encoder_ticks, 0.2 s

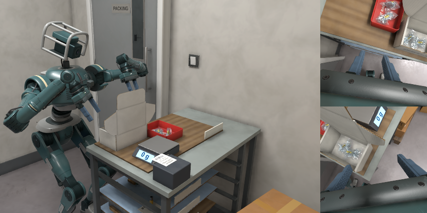R joints 72 52 -38 114 -100 100 24, 479 -221 209, 46 26 -85, 49 -87 0, 110. L joints 98 56 -64 131 -92 102 68, 395 194 211, 47 -5 -88, -9 -100 0, 42. Torso joints 310. Base. Camera 1394 -1063 664, -51 79 -32, 84 55 2
2867,2635,1614,3349,906,3188,2317,110,3161,2682,1321,3538,1002,3205,2822,42,310,0,0,2048

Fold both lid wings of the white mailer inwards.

2873,2632,1615,3345,909,3194,2317,110,3162,2679,1326,3534,1006,3211,2821,42,285,0,0,2048
